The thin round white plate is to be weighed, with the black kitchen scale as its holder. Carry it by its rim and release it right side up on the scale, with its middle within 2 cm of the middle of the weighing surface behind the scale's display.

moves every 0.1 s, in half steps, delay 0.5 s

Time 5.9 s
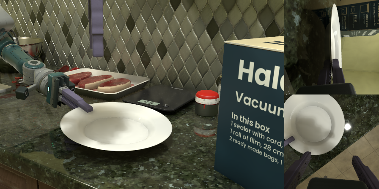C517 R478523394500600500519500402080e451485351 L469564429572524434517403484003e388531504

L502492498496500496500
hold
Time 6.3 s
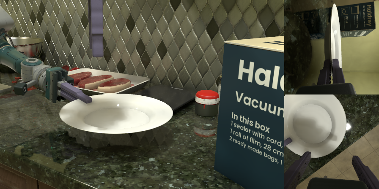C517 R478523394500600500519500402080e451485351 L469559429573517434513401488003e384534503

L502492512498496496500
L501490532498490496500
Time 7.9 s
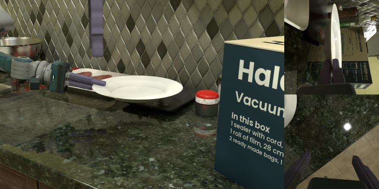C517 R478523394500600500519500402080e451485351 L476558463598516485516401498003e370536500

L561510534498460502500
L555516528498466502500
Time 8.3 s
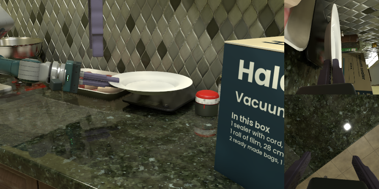C517 R478523394500600500519500402080e452485351 L485558472598516514516401503003e376541491

L514516506502494498500
L504508502
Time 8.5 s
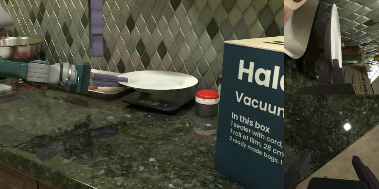C517 R478523394500600500519500402080e452485351 L491559475594518528516402506003e382543484

L500502502
hold
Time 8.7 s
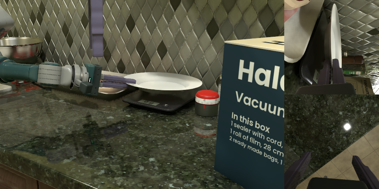C517 R478523394500600500519500402080e451485351 L496561478590520538518402509003e389543477

hold
L502496500504500496500
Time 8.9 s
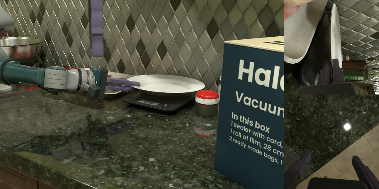C517 R478523394500600500519500402080e451485351 L498563479588520542518402510003e393543474

hold
hold
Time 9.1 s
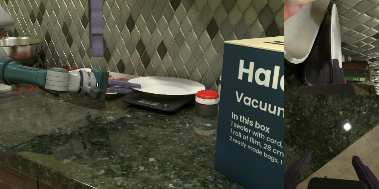C517 R478523394500600500519500402080e451485351 L498564479588521542518402510003e394543473

hold
hold
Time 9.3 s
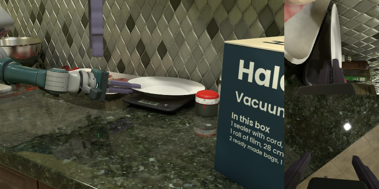C517 R478523394500600500519500402080e451485351 L498564479588521542518402510003e394543473

hold
L502492502504500496500
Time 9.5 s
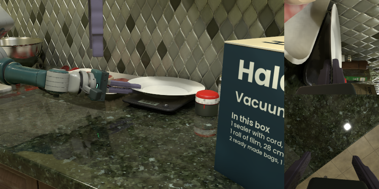C517 R478523394500600500519500402080e451485351 L498564479588520542518402509003e394543473

hold
hold
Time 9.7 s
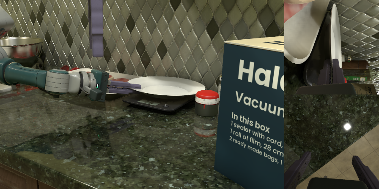C517 R478523394500600500519500402080e451485351 L498565479588520542518402509003e394543473

hold
L500500502
L500502502
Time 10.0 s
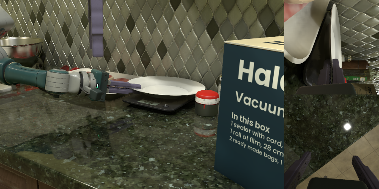C517 R478523394500600500519500402080e451485351 L498564479588520542518402509003e394543473

hold
hold
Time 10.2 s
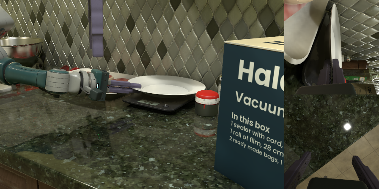C517 R478523394500600500519500402080e451485351 L499564479588519542517402508003e394543473

hold
L502498500500500500519
hold
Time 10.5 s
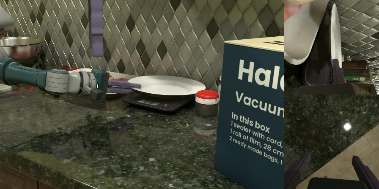C517 R478523394500600500519500402080e451485351 L499564479588519542517402508003e394543473

hold
hold
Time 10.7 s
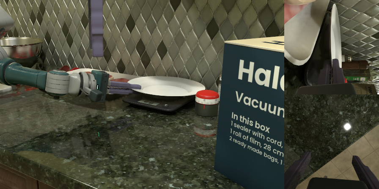C517 R478523394500600500519500402080e451485351 L498565479588519542517402508003e395543473

hold
hold
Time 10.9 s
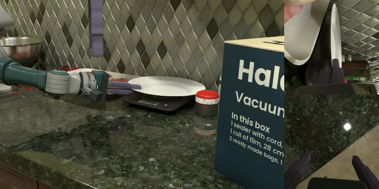C517 R478523394500600500519500402080e451485351 L498565479588519542518402508003e395543473

hold
hold
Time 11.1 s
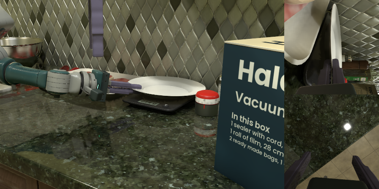C517 R478523394500600500519500402080e451485351 L499565479588520542518402509004e395543473

L494500498
L488500494
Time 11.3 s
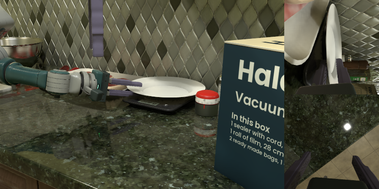C517 R478523394500600500519500402080e451485351 L499565479588520542518402508021e395543473

L476500489
L464502483
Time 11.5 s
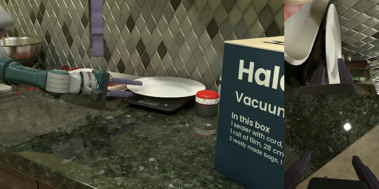C517 R478523394500600500519500402080e451485351 L499564479588519542517402508022e395543473

L453494477498500502500
L449484475498500504500e458508501
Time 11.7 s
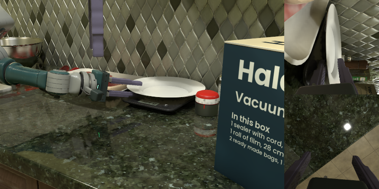C517 R478523394500600500519500402080e451485351 L499565479588519542517402508022e395543473

L447466475496500506500e458508501
L449450475496500510500e464506499
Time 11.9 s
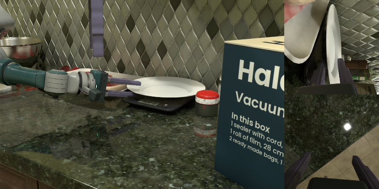C517 R478523394500600500519500402080e451485351 L497564478588519542517402508022e394543473

L459446479494498510500e474504495
L472454485496500508500
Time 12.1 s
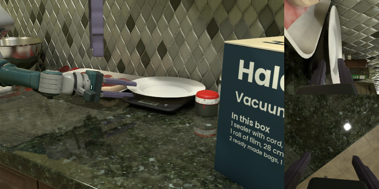C517 R478523394500600500519500402080e451485351 L494565477588520542518402508022e391544473

L484470492498500506500
hold
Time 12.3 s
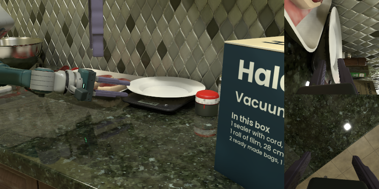C517 R478523394500600500519500402080e451485351 L489563474588521542519402509022e387545473

hold
hold
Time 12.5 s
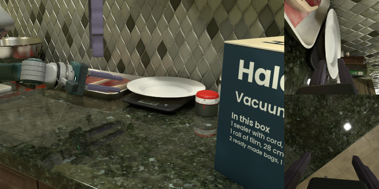C517 R478523394500600500519500402080e451485351 L484558472587525542523403511022e383545473

hold
hold
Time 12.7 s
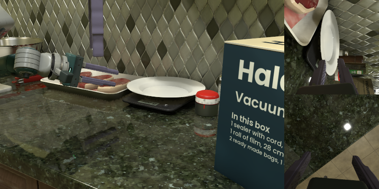C517 R478523394500600500519500402080e451485351 L481554471587528541525404512022e381545472

hold
L500502498
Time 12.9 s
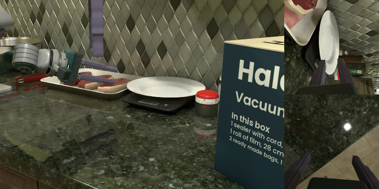C517 R478523394500600500519500402080e451485351 L481553471586529541526404512022e381545472

hold
hold
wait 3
